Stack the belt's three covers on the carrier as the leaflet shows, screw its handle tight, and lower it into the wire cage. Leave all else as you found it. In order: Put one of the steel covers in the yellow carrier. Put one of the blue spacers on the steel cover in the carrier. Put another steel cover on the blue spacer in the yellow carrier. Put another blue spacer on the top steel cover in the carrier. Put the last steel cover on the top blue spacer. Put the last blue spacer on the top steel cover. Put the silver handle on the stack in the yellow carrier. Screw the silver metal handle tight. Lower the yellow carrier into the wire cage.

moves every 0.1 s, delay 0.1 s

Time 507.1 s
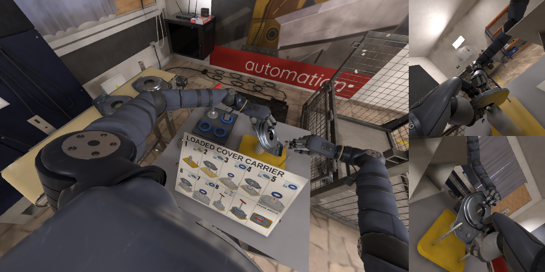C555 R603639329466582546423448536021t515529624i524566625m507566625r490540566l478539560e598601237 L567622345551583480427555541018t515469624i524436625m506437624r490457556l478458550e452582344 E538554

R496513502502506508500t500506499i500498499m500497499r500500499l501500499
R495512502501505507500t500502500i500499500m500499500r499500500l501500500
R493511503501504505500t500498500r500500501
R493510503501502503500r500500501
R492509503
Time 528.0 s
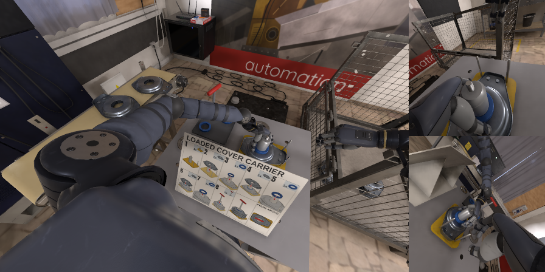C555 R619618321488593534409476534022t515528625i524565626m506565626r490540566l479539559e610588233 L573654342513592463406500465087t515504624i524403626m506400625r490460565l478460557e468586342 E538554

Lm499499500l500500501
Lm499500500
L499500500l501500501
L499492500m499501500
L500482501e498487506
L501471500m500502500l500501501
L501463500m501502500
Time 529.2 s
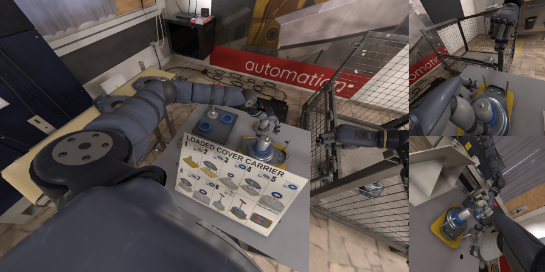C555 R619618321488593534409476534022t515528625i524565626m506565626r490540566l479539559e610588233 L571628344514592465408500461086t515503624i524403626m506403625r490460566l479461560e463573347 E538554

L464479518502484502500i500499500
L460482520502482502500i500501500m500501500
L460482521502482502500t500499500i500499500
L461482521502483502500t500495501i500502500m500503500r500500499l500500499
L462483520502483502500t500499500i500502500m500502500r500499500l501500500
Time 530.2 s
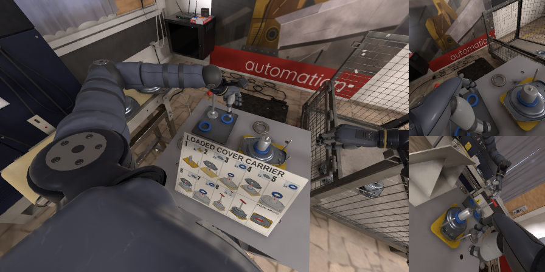C555 R619618321488593533409476534022t515528625i524565626m506565626r490540566l479539559e610588233 L530608365524596485450499413080t515501625i524405626m506406625r490460566l479461560e427559344 E538554

L459485514501483503500m500499500
L459485512501483503500
L458486511501482504500
L458488510501482504500
L458489509500482503500
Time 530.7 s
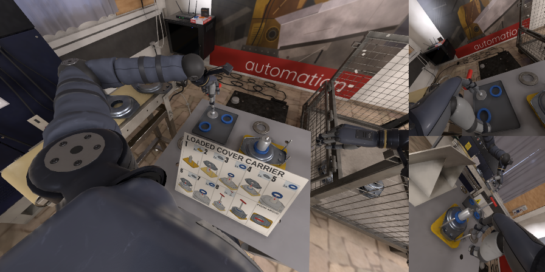C555 R619618321488593534409476534022t515528625i524565626m506565626r490540566l479539559e610588233 L508600373522597496482500402080t515501625i524405626m506405625r490460567l479461560e413555338 E538554

L457492507500482503500
L456494506500482504500
L456495505500482504500
L456497505499482503500
L456499504499483503500
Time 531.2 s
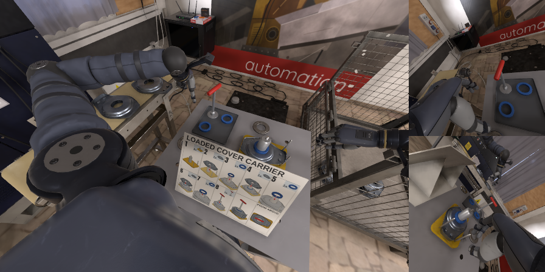C555 R619618321488593534409476534022t515528625i524565626m506565626r490540566l479539559e610588233 L484596376517598503516500401081t515501625i524405626m506405625r490460567l479461560e402552330 E538554

L455500502499483504500
L454499501499482504500
L454499500499482503500
L454500498498482503500
L453500496498482503500
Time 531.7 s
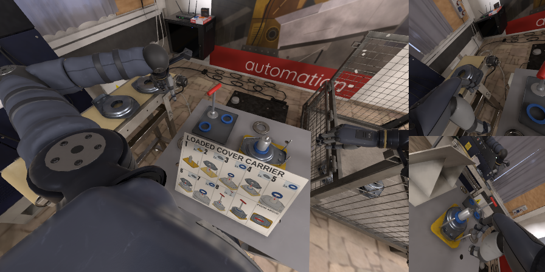C555 R619618321488593534409476534022t515528625i524565626m506565626r490540566l479539559e610588233 L459596377510599505547500412081t515501625i524405626m506405625r490460567l479461560e393550320 E538554

L452500495498482503500e485498480
L452500495498482502500e486500479
L452499495498482502500
L451500494498482503500
L452500494497482503500
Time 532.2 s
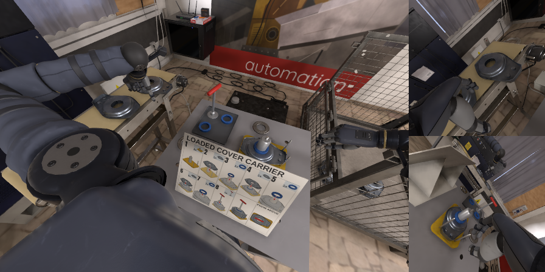C555 R619618321488593534409476534022t515528625i524565626m506565626r490540566l479539559e610588233 L433596375505600504574499432081t515501625i524405626m506405625r490460567l479461560e385549308 E538554

L454499494497482502500
L458499495498484502500
L464500496499487502500
L474500496499490502500
L482500497499493502500
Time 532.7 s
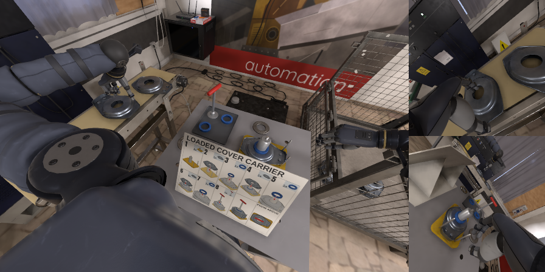C555 R619618321488593534409476534022t515528625i524565626m506565626r490540566l479539559e610588233 L410596372501600501590500456081t515501625i524405626m506405625r490460567l479461560e381547299 E538554

L491499499
hold
L500500500500500500500
hold
L500502500
L500509500
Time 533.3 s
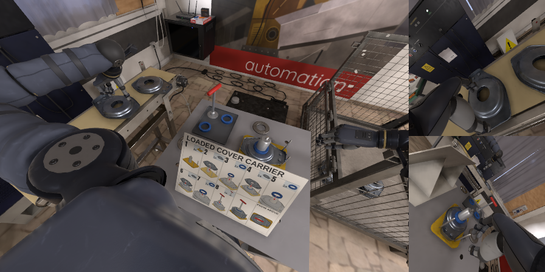C555 R619618321488593534409476534022t515528625i524565626m506565626r490540566l479539559e610588233 L407596372499600500592501460081t515501625i524405626m506405625r490460567l479461560e380547298 E538554

L500517500500499500500
L499523500e500503501
L499525500500499499500
L500524500
L501522500
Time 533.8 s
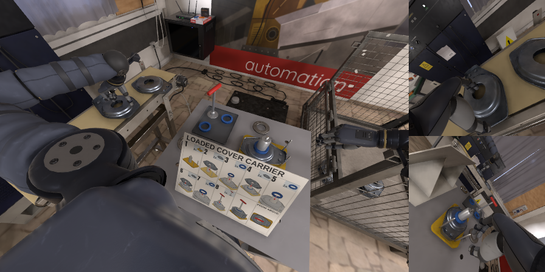C555 R619618321488593533409476535022t515528625i524565626m506565626r490540566l479539559e610588233 L406604372500600500592500461081t515501625i524405626m506405625r490460567l479461560e380547298 E538554

L505515498
L509508496500500501500
L508504497501500503500
L504503498502500504500
L502502499502500505500
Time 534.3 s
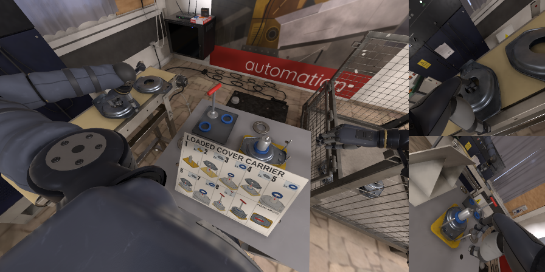C555 R619618321488593534409476535022t515528625i524565626m506565626r490540566l479539559e610588233 L409612371498600501592502462081t515501625i524405626m506405625r490460567l479461560e382547301 E538554

L501502499502500505500
L501502500502500505500
L501502500502500505500
hold
hold
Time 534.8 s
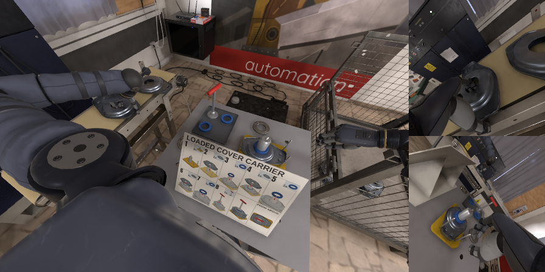C555 R619618321488593534409476535022t515528625i524565626m506565626r490540566l479539559e610588233 L409613371489599505592512462081t515501625i524405626m506405625r490460567l479461560e383547304 E538554

Li500501500
L500501500t500497500i500499500m500505500
hold
Lt500497500m500501500
Lt500496500
hold
Lt500496500
Lt500496500
Lt500499500
Lt500490500i500505501m500506500r500500498l500500499
Lt501474498i499513501m500514499r500500497l500500498
Lt503457492i499521500m499522497r500500497l500500497
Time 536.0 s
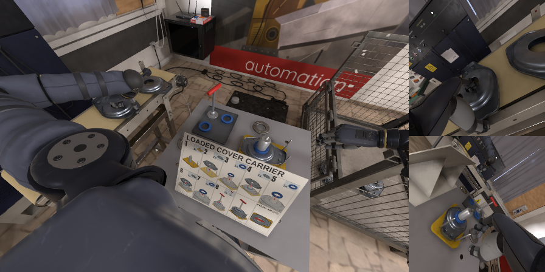C555 R619618321488593534409476534022t515528625i524565626m506565626r490540566l479539559e610588233 L409613371489599505592512462077t515497624i524404626m506406625r490460567l479461560e383547304 E538554

Lt503453490i499522500m499522496r500500497
Lt504451487i499521498m499522496r500500497l501500497
L497500501t504451487i499522498r500500497
L497496501r500500497l501499498
L497490501i499521498r500500497l500500498
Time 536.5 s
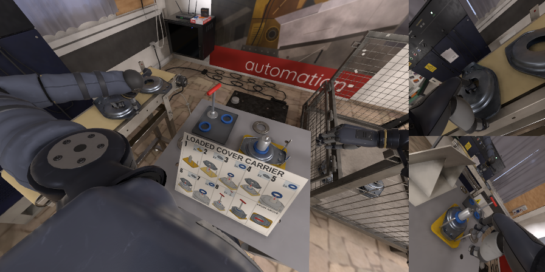C555 R619618321488593534409476534022t515528625i524565626m506565626r490540566l479539559e610588234 L410614371489599505592512462065t515493625i523413626m507414625r490460561l479461555e383547304 E538554

L497481501l500500498
L499474500m499523495r500499498l500500498
L501468498501500502500
L501468499
L501473500t503453487i500522498m499523494r499499499l500499499
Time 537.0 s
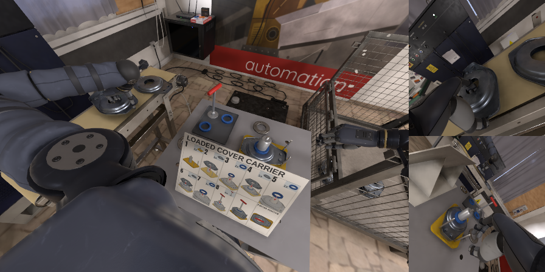C555 R619618321488593533409476535022t515528625i524565626m506565626r490540566l479539559e611588233 L410606371490599504592511462065t515492625i522412626m507413626r491460558l479461552e382547302 E538554

L501480500
L500487499
L500493499r500499499l500499499e500505501
L501496499e500504501
hold
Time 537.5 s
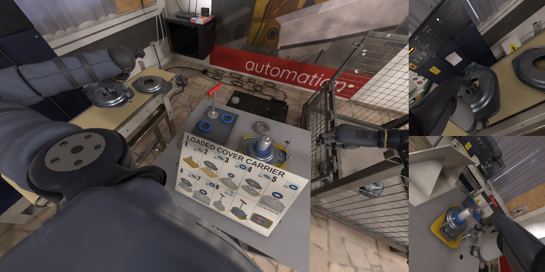C555 R619618321488593533409476535022t515528625i524565626m506565626r490540566l479539559e610588233 L409596370489599504592512462065t515492625i523412626m507413626r490458557l478459551e382547301 E538554

hold
L507497500501503502500
L513497501501507502500
L521497503501511502500
L526497504501514502500
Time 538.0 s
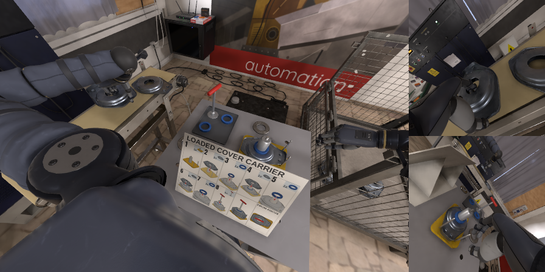C555 R619618321488593533409476535022t515528625i524565626m506565626r490540566l479539559e610588233 L412597371489599505590512458065t515492625i523412626m507413626r490458556l478459551e382548302 E538554

L531498505501517502500
L533498505501518502500
L535497505501519502500
L535497505501519502500
L534497506501519501500
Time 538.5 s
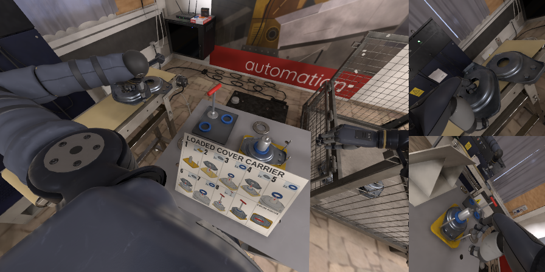C555 R619618321488593533409476535022t515528625i524565626m506565626r490540566l479539559e610588233 L426597374490599508575513435065t515492625i523412626m507413626r490458556l478459551e385548307 E538554

L534498506501519501500
L534497505501519501500
L535497505501519501500
L534497504501518501500
L534497503501518501500
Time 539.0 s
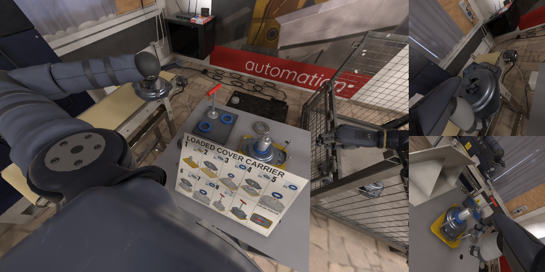C555 R619618321488593533409476535022t515528625i524565626m506565626r490540566l479539559e610588233 L447597377493599510544512411065t515492625i523412626m507413626r490458556l478459551e389549314 E538554

L533497502502519501500
L533497502502519501500
L532497501502519501500
L532497500502519500500
L532498499502519500500
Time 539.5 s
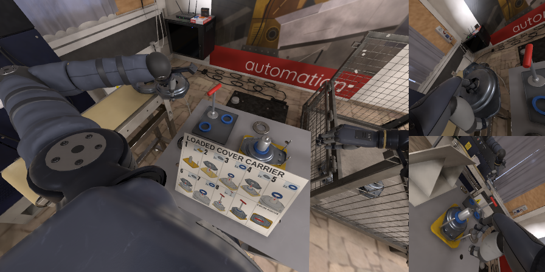C555 R619618321488593533409476535022t515528625i524565626m506565626r490540566l479539559e610588233 L465597379496599512510512401065t515492625i523412626m507413626r490458556l478459551e393550320 E538554

L532497498501519500500
L532498497501519500500
L532499497502519500500
L531500496502518500500
L530500495502518499500
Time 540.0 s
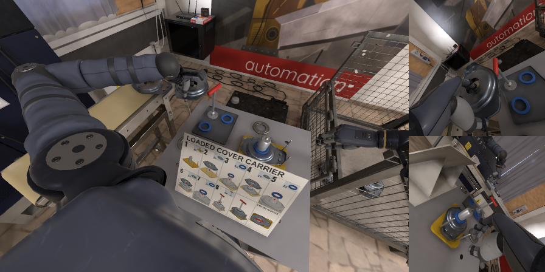C555 R619619321488593533409476535022t515528625i524565626m506565626r490540566l479539559e610588233 L481598379499599512478511403065t515492625i523412626m507413626r490458556l478459551e398552326 E538554

L530502494501519499500
L530503494501519499500t505453487m498524494r500499499
L530505493502519499500
L530505493502519499500e510501510
L530506492501519499500e512500510
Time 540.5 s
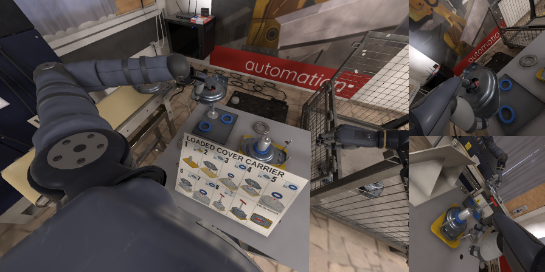C555 R619619321488593533409476535022t515528625i524565626m506565626r490540566l479539559e610588233 L499601376503599511443511418065t516492625i523412626m507413626r490457556l478459551e404554331 E538554

L530506492502519499500
L529508490501518499500
L528508489501518498500
L528508488501519498500
L528508488501519498500
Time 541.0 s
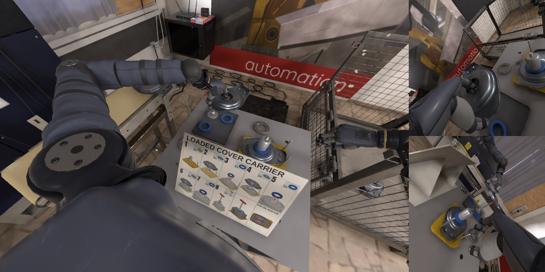C555 R619618321488593533409476535022t515528625i524565626m506565626r490540566l479539559e610588233 L513606372506599509421510440065t516492625i522412626m507413626r490457556l478459551e413555337 E538554

L529508487501519498500
L528509486501519498500
L528509485501518498500
L527509485500518498500
L527510484500519498500e521506508
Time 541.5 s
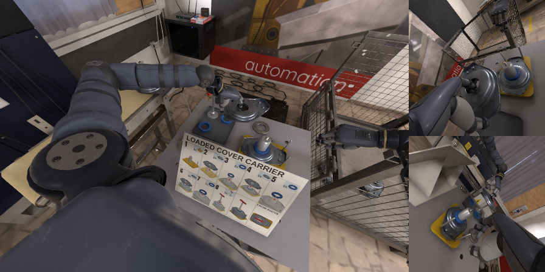C555 R619618321488593533409476535022t515528625i524565626m506565626r490540566l479539559e610588233 L530613364509599506404510475065t516492625i522412626m507413626r490457556l478459551e424559343 E538554

L527510484500519498500e524505508
L527509484501519498500e525507507
L527509484501519498500e527510506
L527510484500518498500e529512505
L527509485500518498500t502453487i501522498m498524493e529514503
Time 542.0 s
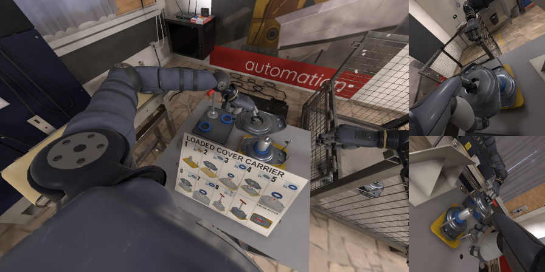C555 R619618321488593533409476535022t515528625i524565626m506565626r490540566l479539559e610588233 L545620356511599502401510510065t516492625i522412626m507413626r490457556l478459551e439563347 E538554

L524508486500516498500e526514501
L520506487499514498500e523511500
L515504491499511498500e517509499
L510501494500507497500e510507499
L504499496500503498500e504502500
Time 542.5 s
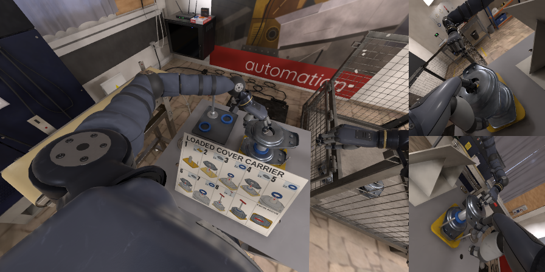C555 R619619321488593533409476535022t515528625i524565626m506565626r490540566l479539559e610588233 L557625349511599498408511537065t515492625i523412626m507412626r490457556l478459551e454569348 E538554

L501498498499501498500e500501500
L500497499499500497500e498501500
hold
hold
L499497500499500498500
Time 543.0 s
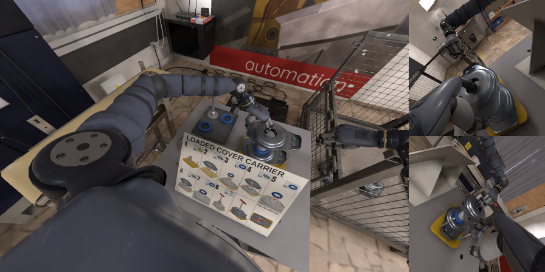C555 R619618321488593533409476535022t515528625i524565626m506565626r490540566l479539559e610588233 L559625348512599497409512540065t515492625i523412626m507412626r490457556l478459551e455569348 E538554

hold
R496501501 L499501499499500497500
R490503503 L499508499498500496500
R483506506499499499500t500501500i500499500m500499500 L499512499497500496500
R477508509 L500512499
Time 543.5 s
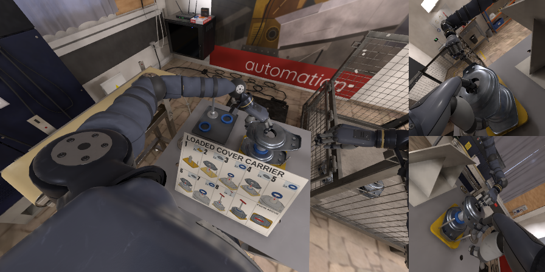C555 R617619322488593534409476535022t515528625i524565626m506565626r490540566l479539559e609589233 L559628348514599496409515540065t515492625i523412626m507412626r490457556l478459551e454571348 E538554

R474510510 L500511499
R474511509 L500510499
R478511507 L500507499
R485510505
R493512502 L499498499t505453487
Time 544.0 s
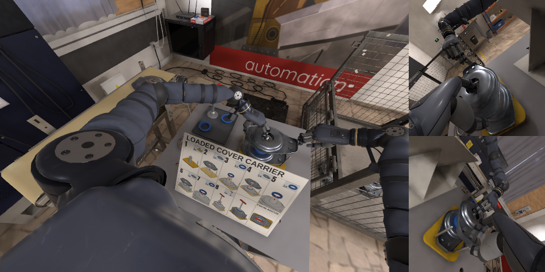C555 R605624327488594532409477534020t515529625i524564626m506565626r490540566l479539559e605594235 L559635348515599495410516540065t515492625i523412626m507412626r490457556l478459551e455576347 E538554

R497513501
R499513500
R499512499
R499509499
R500504499
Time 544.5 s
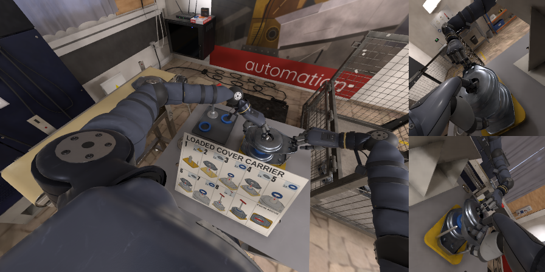C555 R603632328488594532409477534020t515529625i524564626m506565626r490540566l479539559e603597235 L559635348515599495410516540065t516492625i523412626m507413625r490457556l478459551e455576346 E538554

hold
hold
Rt500506500i500494500m500494500
hold
Rt500506500i500493500m500494500
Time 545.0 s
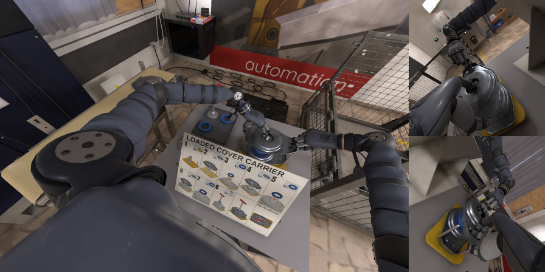C555 R603633328488594533409477534015t515532625i524562626m506562626r490540566l479539559e603597235 L559635348515599495410516540065t516492625i523412626m507413626r490457556l478459551e455576347 E538554

Rt500505499i500493499m500499499
Rt500505500i500498499m500500499
Rt500504500i499499499
R500500499t500504500
Rt500502500i499497500m500499500
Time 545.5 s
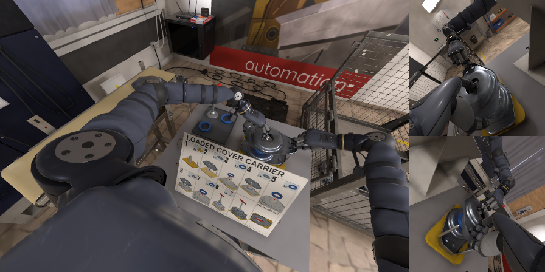C555 R603633328488594533409477534006t515539625i524560626m506561626r490540566l479539559e603597235 L559635348515599495410516540065t516492625i523412626m507413626r490457556l478459551e455576347 E538554

Rt502515494i498489497m499491497r500500499l500500499
Rt504530484i497481492m499484492r500500497l500500497
Rt506539475i495476488m499479488
Rr500500497l501500497
Ri494476489m499480489r500500497
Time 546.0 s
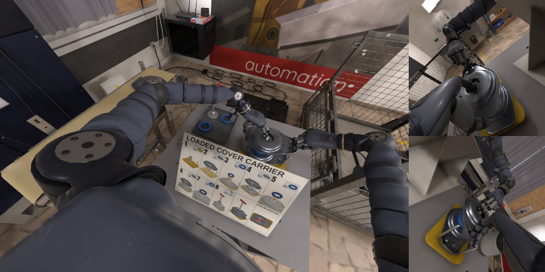C555 R603633328488594533409477534001t516543623i526558626m506559625r490540563l479539557e603597235 L559635348515599495410516540065t516492625i523412626m507412625r490457556l478459551e455576347 E538554

Rt505538476l501501498
Rr500500497l500500498
hold
Rt504538477i498476488r500501497l500500498
L500499500500500499500t501475497i501511500m499513498
Lt501500500i500501500m500501500
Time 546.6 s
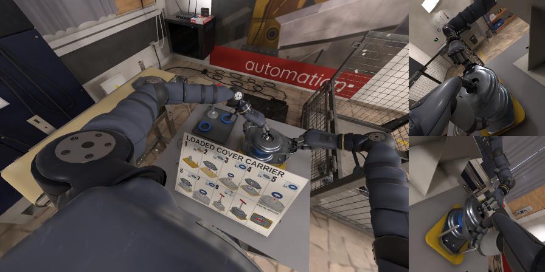C555 R603633328488594533409477534000t517543623i521558626m507558624r491540559l479539553e603597235 L559635348515599495410515540065t516492625i523412626m507412626r490457556l478459551e455576347 E538554

Rt503538476i497476488r499501499l500501499 L499498499t500501500i500498500m500499500
Lt500502500i500497500m499497500
Rt503536477i496474487m498484491r499501499l500501499 L498500499t500505499i500495500m500495500r500501501l500500501
Lt499510499i500492500m500493500r500502504l500501501
Lt499506500i500495500m500497500r500503505l500501504
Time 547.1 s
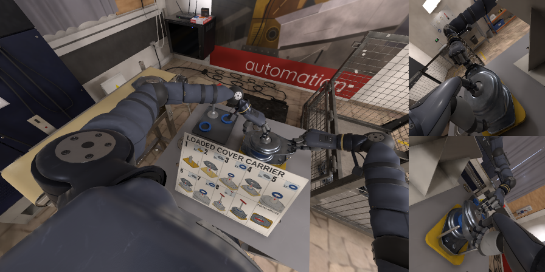C555 R603633328489594533409477534000t517544623i524559626m508556624r490541557l479541552e603597235 L559634348516599495410516540072t516495624i523408626m507409626r490457556l478459551e455576347 E538554

Rt501535478r500502499l500501499 Lt499502500i500500499m499500499r500501506l501503505
L499496499t500498500i501504499l501501506
R501498499 L498487500m500501500r500500502
L496480502r500500502l500499503
L492477504r500500502l500500502e492487503
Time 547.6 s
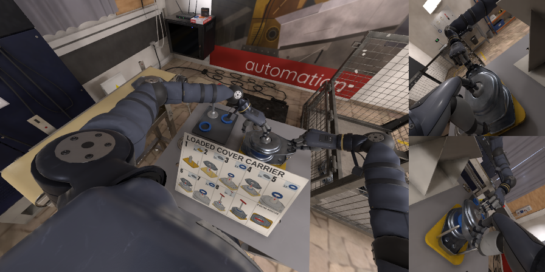C555 R603633328489594533409477534000t517544623i525559626m509557624r490543556l478542550e603597235 L559633348516599495410516540078t515500624i524407625m506407625r490459563l479461557e454575347 E538554

R501502499 L487478508499499500500r500500502e488486503
R501510499 L481480512499498500500r500500502
R501519499499501500500 L478486513498494501500t500501500i500499500m500499500
R500524499499503500500 L480492513497488501500
R500525499500504500500 L482498512496483502500t500502500i500498500m500498500
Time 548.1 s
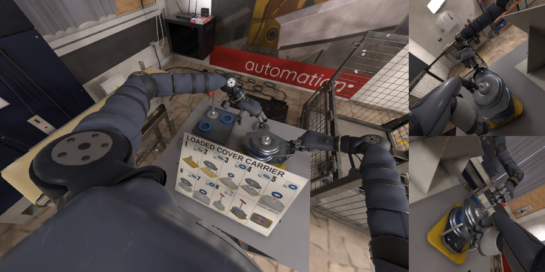C555 R603636328489594533409477534000t517544623i525559626m509557624r490543556l478542550e602598235 L552622352516599494409517537077t515499624i524407625m507407625r490460566l479461560e446569348 E538554

R500523499500505500500 L483501510496482502500
R500518500500505499500 L484501510496482502500t500502500i500498500m500498500
R499513500 L484501510496482502500
R499509499t507529481i496485493m496482490 L483501511496481501500t500502500i500498500m500498500
L483502511496481501500
